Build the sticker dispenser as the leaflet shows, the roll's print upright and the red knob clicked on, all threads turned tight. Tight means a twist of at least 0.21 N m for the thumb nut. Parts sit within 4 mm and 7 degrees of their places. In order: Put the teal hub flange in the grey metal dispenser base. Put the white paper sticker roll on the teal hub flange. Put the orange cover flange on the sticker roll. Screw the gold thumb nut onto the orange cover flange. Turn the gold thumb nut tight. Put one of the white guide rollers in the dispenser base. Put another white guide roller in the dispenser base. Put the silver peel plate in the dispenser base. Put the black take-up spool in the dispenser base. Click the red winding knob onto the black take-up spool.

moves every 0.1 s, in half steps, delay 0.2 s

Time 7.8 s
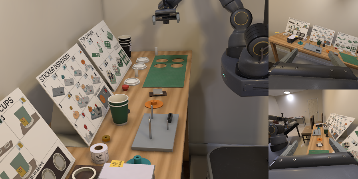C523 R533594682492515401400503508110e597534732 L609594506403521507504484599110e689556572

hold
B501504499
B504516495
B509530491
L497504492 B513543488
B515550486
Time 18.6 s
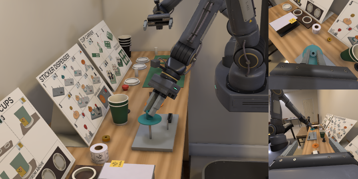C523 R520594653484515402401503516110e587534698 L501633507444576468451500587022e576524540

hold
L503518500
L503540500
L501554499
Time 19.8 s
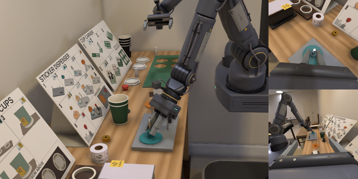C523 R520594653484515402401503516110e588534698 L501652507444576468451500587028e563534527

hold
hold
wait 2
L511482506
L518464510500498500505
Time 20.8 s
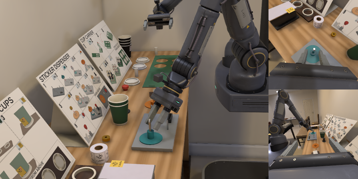C523 R520594653484515402401503516110e588534698 L501644508446576465446500584042e567529533

L438486472500474500500
L450486479499480501500
L463488480499482501500
L459490482499482501509e470518516
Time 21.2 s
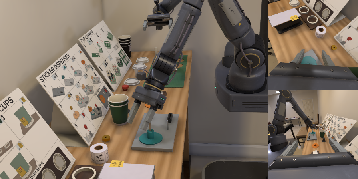C523 R520594653484515402401503516110e587534698 L488642502454577456431500573060e555532548

L448490476500478500500
L432488466500470500503
L425494468501472501500
L429506472503480500500
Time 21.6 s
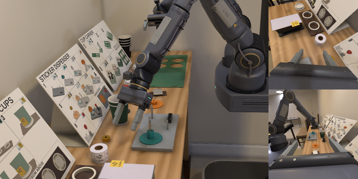C523 R520594653484515402401503516110e588534698 L475639497462576448420501559072e548537546

L446510478500488500500
L463512486
L480506494
hold
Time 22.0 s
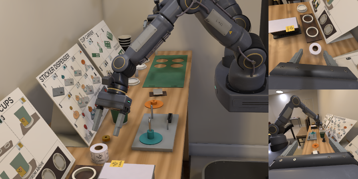C523 R520594653484515402401503517110e588534698 L463641492468577444414500551072e540547542

hold
hold
hold
L494516489
L487534479
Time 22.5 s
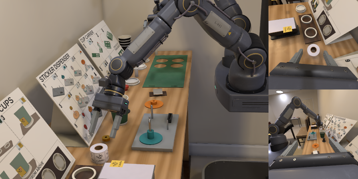C523 R520594653484515402401503516110e588534698 L462642492467576444414500551072e539547542

L486548477
L489546483
L494540489
L499530496
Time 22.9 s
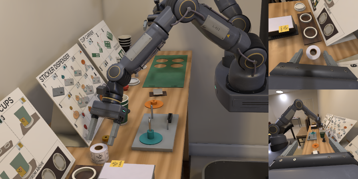C523 R520594653484515402401503516110e588534698 L459650488468576444414500551072e534555540

L501514499
hold
hold
L503498500500500500480
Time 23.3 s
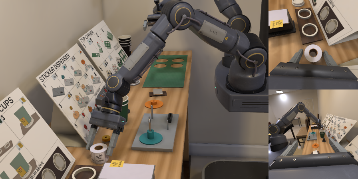C523 R520594653484515402401503516110e588534698 L458656487467576444414500551072e532558540

hold
hold
L500498500
hold
hold
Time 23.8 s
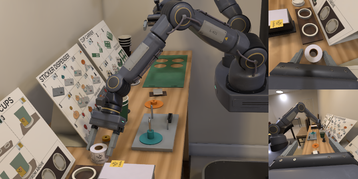C523 R520594653484515402401503516110e588534698 L458655486467576444414500551057e532558540

hold
L503498500500500500494
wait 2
L506476503
L511454506500502500500
L530442515501508501500
L551440525500514500500
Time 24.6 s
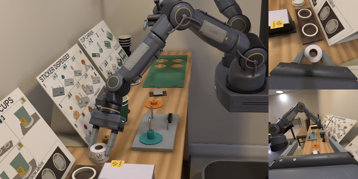C523 R520594653484515402401503516110e588534698 L459651487467576445414500551057e535555540

L568440534500520500500e562424519
L577444536500522500500e572426518
L582446539500522500500e582430511
L584448538500522500500
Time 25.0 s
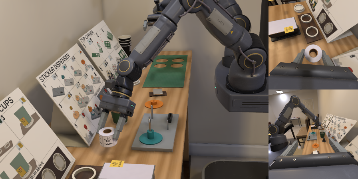C523 R520594653484515402401503516110e588534698 L470640493460576449421500561057e549538543

L585448539500522500500
L584456541501522499500
L579476536501516499500
L569500529
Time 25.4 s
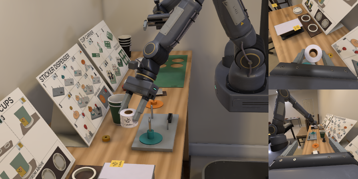C523 R520594653484515402401503516110e588534698 L489629501452576457433499574057e571525541

L544522518499502499500
L518534507
L506544500
L503546500
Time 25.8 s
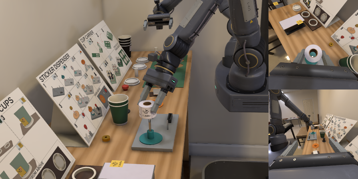C523 R520594653484515402401503516110e587534698 L501630507450577460437500578057e576524541

L501546501
L501538501
L503518500
L503504500
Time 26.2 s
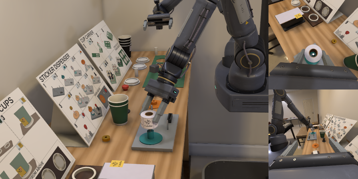C523 R520594653484515402401503516110e588534698 L501641507451577459437500577057e567527539

hold
hold
hold
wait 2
L501504501
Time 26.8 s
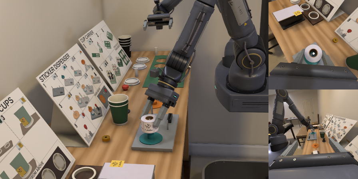C523 R520594653484515402401503516110e588534698 L501642507451577459437500577057e567528539

L501508504
L503510503
L503508500
hold
hold
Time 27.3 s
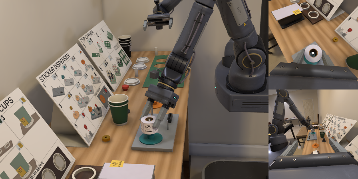C523 R520594653484515402401503516110e588534698 L501644507450577459437500577057e565529538

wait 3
L501502499
L503500497
hold
L504500499
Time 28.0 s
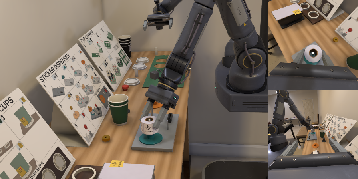C523 R520594653484515402401503516110e587534698 L501644507450577459437500578057e565529538

L504500501
hold
L500498503
L499498501
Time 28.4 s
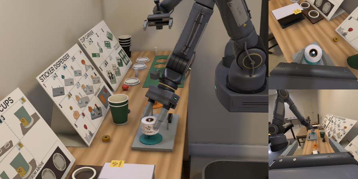C523 R520594653484515402401503516110e588534698 L501644507451577459437500577057e565529538

hold
L499498499
L500498497
hold
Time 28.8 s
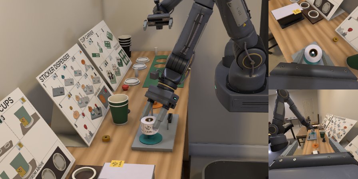C523 R520594653484515402401503516110e588534698 L500644507451577459437500577057e565529538

L503500500
L504502501
hold
hold
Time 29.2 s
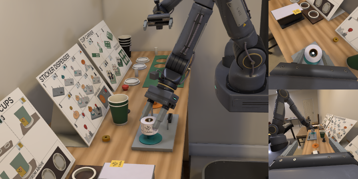C523 R520594653484515402401503516110e588534698 L501644507450577459437500577057e565529538

hold
L503516500
L503530500
L500528500
L501520501500500500515
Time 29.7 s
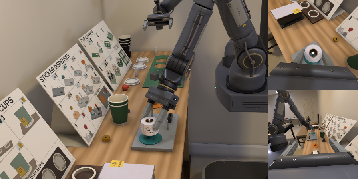C523 R520594653484515402401503516110e588534698 L501647507451577459437500577057e562531536

L503508500
hold
hold
hold
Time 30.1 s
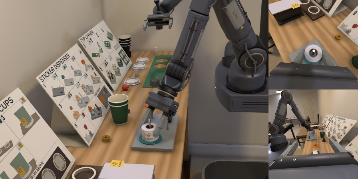C523 R520594653484515402401503516110e588534698 L501650507451577459437500577057e559533535

hold
hold
hold
hold
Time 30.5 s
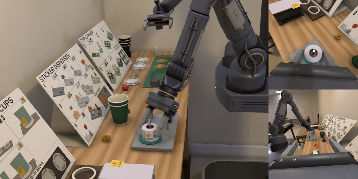C523 R520594653484515402401503516110e588534698 L501650507451577459437500577072e560533535

hold
L507478504
L514456511
L516446521
L513446530500502500497
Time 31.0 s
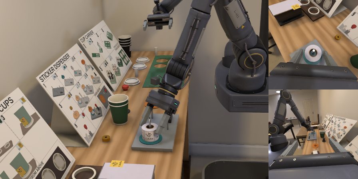C523 R520594653484515402401503516110e588534698 L502646508451577459437500577072e564530537

L507454541500518500500
L500464554500536500500
L495476568500548500500
L491484583500558497500
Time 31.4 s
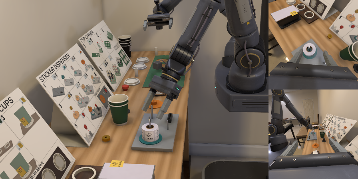C523 R520594653484515402401503516110e588534698 L503635519444577469452500588069e576524538

L491488592500562497490
L498492596500562497485
L506494596500562497500
L512494596501560499495
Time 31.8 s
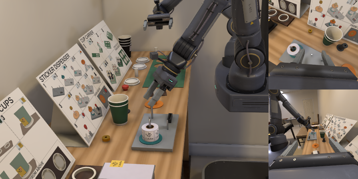C523 R520594653484515402401503516110e587534698 L502634538438578494492502600054e582523536

L519496592503554497500
L523498585501550499500
L526500585501550499495
L527506586501554499500
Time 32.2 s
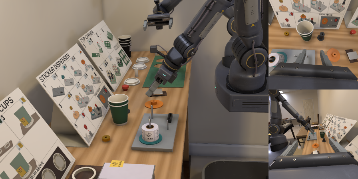C523 R520594653484515402401503516110e587534698 L506633560443579523539501592044e584525530

L526518588501552499500
L522536580501532499500
L517544568501514499500
L513540547
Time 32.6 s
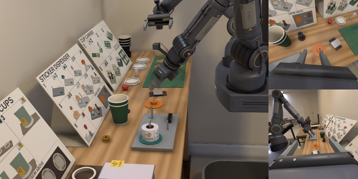C523 R520594653484515402401503516110e587534698 L511639578454580539565500576044e577529525

L506526523
L503512508e477506509
Le493498507
hold
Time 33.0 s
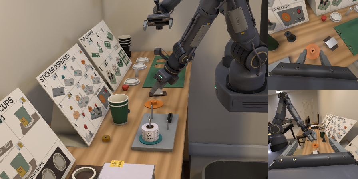C523 R520594653484515402401503516110e588534698 L512644583455580539565500576044e567533526

L501500499
hold
hold
L492516506
L483536511
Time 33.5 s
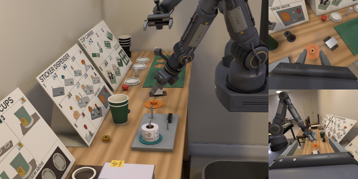C523 R520594653484515402401503516110e587534698 L512644583455580539565500576044e567533526

L480548514
L486548511
L493540507
L499530501
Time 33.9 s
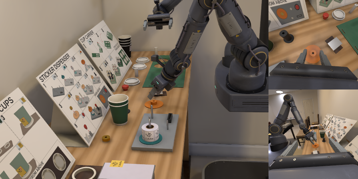C523 R520594653484515402401503517110e587534698 L508654586455580540565500576044e554541526

L500516500
hold
hold
L503498500500500500460
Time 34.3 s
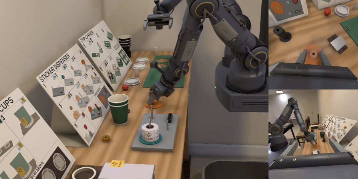C523 R520594653484515402401503516110e587534698 L508658586455580539565500576044e550545525

L503498500500500500460
L501498499500500500460
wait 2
L503500500499500501471
hold
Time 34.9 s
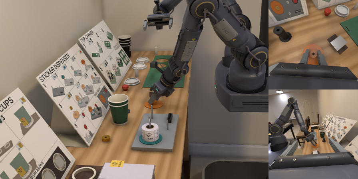C523 R520594653484515402401503516110e587534698 L508658586455580539565500576026e550545525

L503500500500500500500
hold
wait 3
L501478499
L501456499
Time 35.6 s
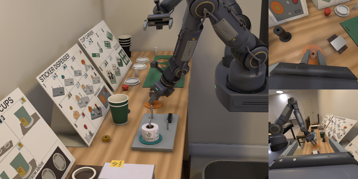C523 R520594653484515402401503516110e587534698 L508658586454580539565500576025e550545525

L503442497
L503438491
L501440482
L501444473500498500500
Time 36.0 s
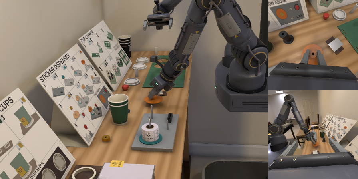C523 R520594653484515402401503516110e587534698 L508649585454580539565500576025e561535528

L500452463500486500500
L500462455500474500500
L501470442500468500500
L501474431500466500500
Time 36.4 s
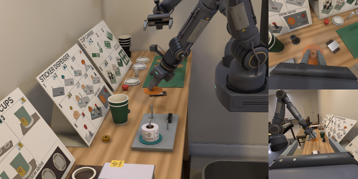C523 R520594653484515402401503516110e587534698 L508638579452580536559500580025e575527530

L501482422500464500500
L502486418500464500500
L502490421500468500500
L504492428499470501500
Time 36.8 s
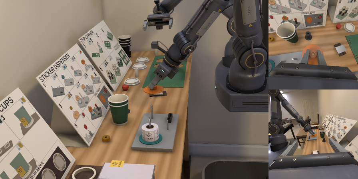C523 R520594653484515402401503516110e587534698 L507632563444580522536500593025e586523533

L502492432499472501500e517492517
L502492438499474499500e511492520
L502492438499474499500e509492520
L504492436499474501500
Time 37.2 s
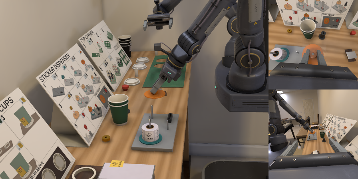C523 R520594653484515402401503516110e587534698 L508630546440580508513499599025e590521536

L504492428499470501500
L504492425499470499500
L502500432499478499500
L504506439500484500500
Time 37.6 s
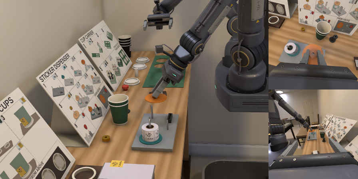C523 R520594653484515402401503516110e587534698 L508629533440580497494500600025e592520539

L504508450500490500500
L504506470500496500500
L504508482
L503506486
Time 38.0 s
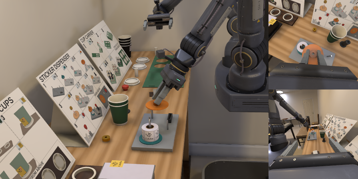C523 R520594653484515402401503516110e587534698 L508630521441580490484500599025e590521535

L501504487
hold
hold
hold
